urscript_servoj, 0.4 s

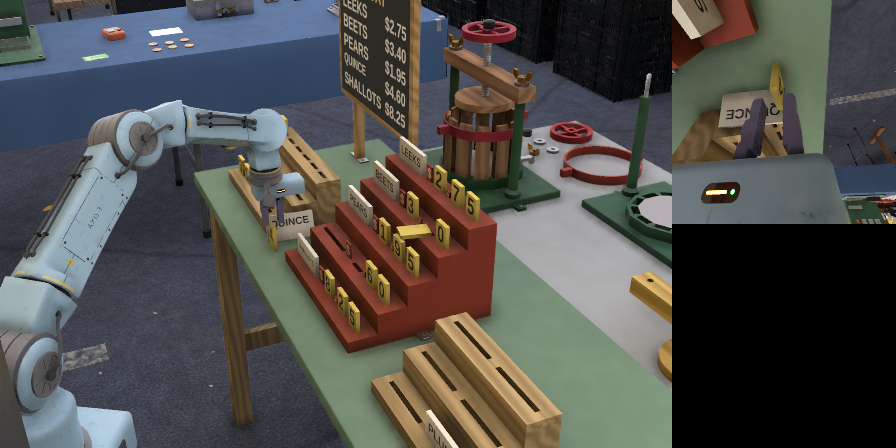R joints 8 55 -27 62 0 82 -88, 673 -228 75, -1 1 -100, -51 86 1, 20. Torso joints 434. Base. Camera -798 -641 893, 86 16 -48, 17 -99 -3
servoj([0.1441, 0.9517, -0.4679, 1.0798, -0.0040, 1.4281, -1.5292])
rq_move(183)
set_torso([0.434])
set_base([0.000, 0.000, 0.0000])

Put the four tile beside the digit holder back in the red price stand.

servoj([0.1453, 0.9735, -0.4640, 1.0797, 0.0206, 1.3913, -1.5015])
set_base([0.000, 0.000, -0.0001])
